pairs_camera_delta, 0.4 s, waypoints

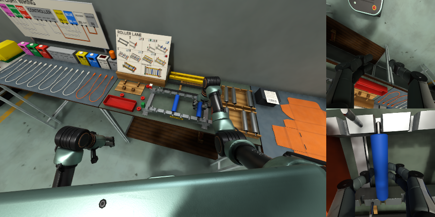R 252 -2 823, -1 57 82, -97 -22 14, 25, tips 0 -20 145, 12 22 146, -12 22 146. L -292 182 602, -2 37 93, -97 21 -10, 36, tips 0 27 145, 12 -26 146, -12 -26 147. Base. Camera 731, 0 -56 -83

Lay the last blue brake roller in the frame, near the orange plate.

R: position x=-1 y=+0 z=+0 rotation rx=+0.1 ry=+0.0 rz=+0.0 grip=+3 thumb thumb_x=+0 thumb_y=-3 thumb_z=+0 index index_x=+0 index_y=+2 index_z=+0 middle middle_x=+0 middle_y=+2 middle_z=+0 | L: position x=+0 y=+0 z=+0 grip=+1 thumb thumb_x=+0 thumb_y=+0 thumb_z=+0 index index_x=+0 index_y=-1 index_z=+0 middle middle_x=+0 middle_y=+0 middle_z=+0 | base forward=+0 left=+0 turn_left=+0.0
